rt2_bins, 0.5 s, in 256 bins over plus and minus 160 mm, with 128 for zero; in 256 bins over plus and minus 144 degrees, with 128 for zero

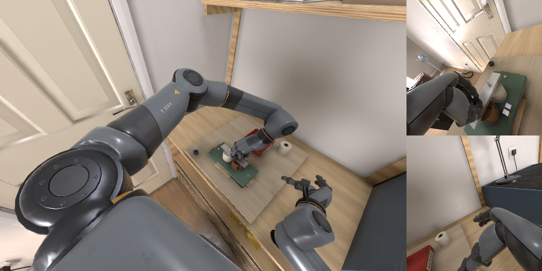R 496 -141 166, 71 39 -58, 48 -88 0, 96, tips 17 -13 122, 29 106 123, 6 107 125, -13 40 67. L 499 93 131, -1 1 -100, 66 -75 -1, 20, tips 16 -29 123, 25 -67 125, 6 -64 124, -13 -41 59. Base. Camera 117 43 640, 57 37 -73, 55 -84 0

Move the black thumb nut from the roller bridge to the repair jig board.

0 128 128 128 128 128 128 0 128 128 128 128 128 128 128 128 128 128 128 128 128 128 128 129 128 181 243 128 128 128 128 128 128 128 128 128 128 128 128 128 128 128
